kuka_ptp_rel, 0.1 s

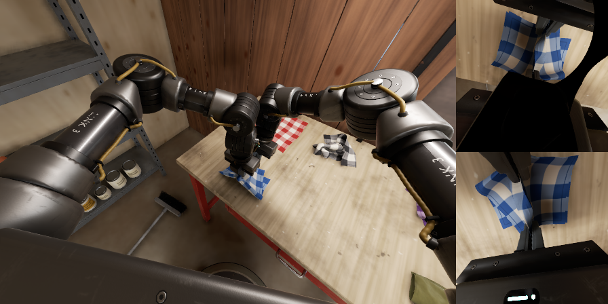R joints 94 -4 -122 66 -59 27 10, 553 -16 875, -17 10 -98, 46 89 1, 4. L joints 91 6 -104 103 -74 -9 159, 478 26 903, 12 -6 -99, -46 -89 0, 2. Torso joints 755. Base. Camera 125 14 1446, 63 12 -77, 18 -98 0

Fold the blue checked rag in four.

R: PTP_REL {A1 0.34, A2 0.11, A3 0.17, A4 0.29, A5 -0.19, A6 0.12, A7 0.11}
R: GRIP(0.7)
L: PTP_REL {A1 0.91, A2 -0.01, A3 -0.62, A4 0.64, A5 0.63, A6 0.57, A7 0.62}
L: GRIP(0.0)
SET_torso({t1 -2.0})
